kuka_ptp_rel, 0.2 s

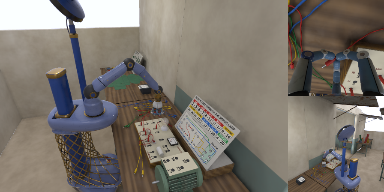R joints -29 55 -14 87 19 40 99, 554 178 55, 0 0 -100, -4 -100 0, 6, tips 0 -12 131, 8 4 130, -9 8 130. Torso joints 584. Base. Camera 472 -1036 909, -3 88 -48, 100 3 1

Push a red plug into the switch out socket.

PTP_REL {A1 -0.05, A2 -0.21, A3 -0.06, A4 0.06, A5 -0.05, A6 0.17, A7 0.04}
GRIP(0.0)
SET_thumb({thumb_x 0.0, thumb_y 1.3, thumb_z -0.3})
SET_index({index_x -1.1, index_y -0.6, index_z -0.7})
